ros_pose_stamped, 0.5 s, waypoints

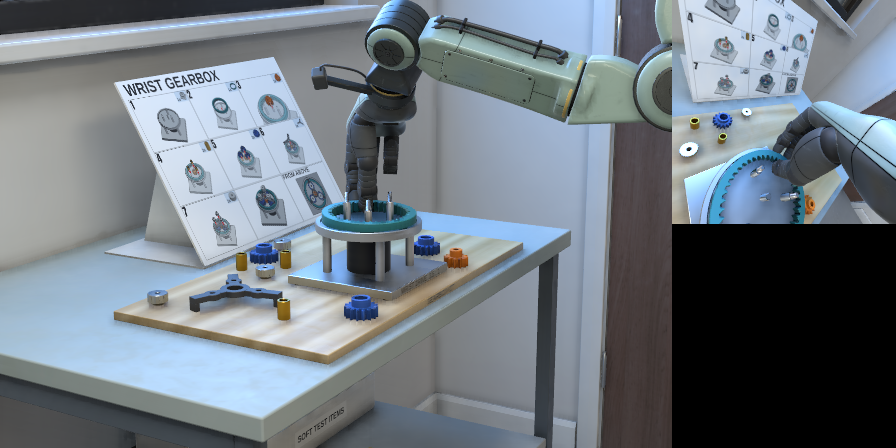R 516 80 113, 2 6 -100, 70 -72 -3, 9, tips 20 40 149, 31 68 150, 8 68 149, -14 52 67. Camera -422 1288 451, 62 -75 -24, -78 -63 -2
pose: {position: {x: 0.5162, y: 0.0799, z: 0.1129}, orientation: {x: -0.926, y: -0.376, z: -0.019, w: 0.022}}
gripper: {position: 0.0086}
thumb: {thumb_x: 0.0195, thumb_y: 0.0400, thumb_z: 0.1490}
index: {index_x: 0.0312, index_y: 0.0677, index_z: 0.1502}
middle: {middle_x: 0.0079, middle_y: 0.0678, middle_z: 0.1493}
ring: {ring_x: -0.0142, ring_y: 0.0517, ring_z: 0.0673}

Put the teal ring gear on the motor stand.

pose: {position: {x: 0.5162, y: 0.0799, z: 0.1129}, orientation: {x: -0.926, y: -0.376, z: -0.020, w: 0.023}}
gripper: {position: 0.0205}
thumb: {thumb_x: 0.0193, thumb_y: 0.0339, thumb_z: 0.1480}
index: {index_x: 0.0304, index_y: 0.0758, index_z: 0.1493}
middle: {middle_x: 0.0079, middle_y: 0.0765, middle_z: 0.1492}
ring: {ring_x: -0.0142, ring_y: 0.0507, ring_z: 0.0703}
